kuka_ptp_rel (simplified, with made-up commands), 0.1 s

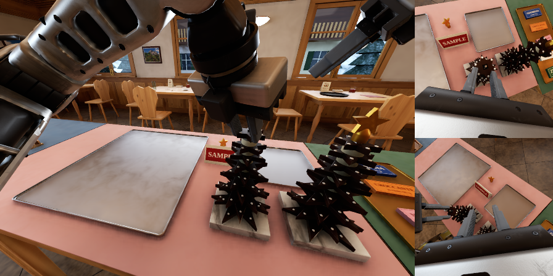R joints 141 44 -103 86 132 -76 -8, 463 -132 1131, 37 52 -77, 81 -58 0, 38. L joints 116 24 -69 114 95 -93 64, 365 -1 1030, 47 -28 -84, -51 -86 0, 28. Torso joints 229. Base. Camera 129 19 1132, 87 19 -45, 21 -98 0

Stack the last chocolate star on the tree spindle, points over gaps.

R: PTP_REL {A1 -0.06, A2 -0.08, A3 0.01, A4 -0.14, A5 0.01, A6 -0.02, A7 -0.05}
L: PTP_REL {A1 -0.10, A2 -0.01, A3 -0.07, A4 -0.02, A5 -0.12, A6 0.07, A7 -0.05}
L: GRIP(17.8)
